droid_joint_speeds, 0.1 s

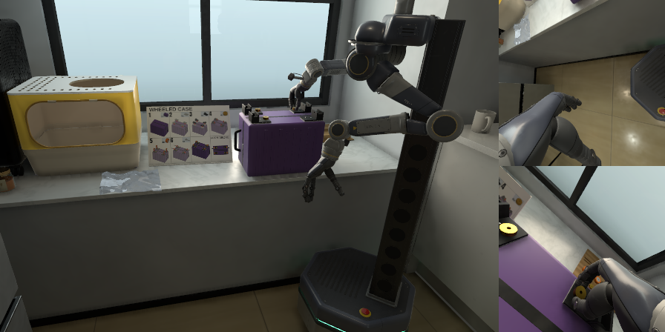R joints 50 70 -97 109 31 -95 97, 483 -229 962, 2 -1 -100, 78 -62 2, 21, tips 15 29 124, 24 62 125, 6 67 126, -10 42 57, -22 42 51. L joints -13 -57 17 129 0 -63 -1, 128 306 812, -44 26 -86, -90 -4 44, 96, tips 15 12 123, 21 -106 124, 4 -106 125, -13 -107 122, -28 -104 102. Torso joints 638. Base. Camera -150 1357 1392, 44 -80 -41, -87 -50 3

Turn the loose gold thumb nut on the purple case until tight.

[0.48, 0.25, -0.21, 0.22, 0.18, 0.95, -0.90, 0.73, 0.004, -0.013, 0.000, 0.001, 0.013, 0.001, -0.001, 0.013, 0.001, 0.000, 0.000, 0.000, 0.000, 0.000, 0.000, 0.00, 0.00, 0.00, 0.00, 0.00, 0.00, 0.00, 0.00, 0.000, 0.000, 0.000, 0.000, 0.000, 0.000, 0.000, 0.000, 0.000, 0.000, 0.000, 0.000, 0.000, 0.000, 0.000, 0.001, 0.000, 0.000, 0.00]
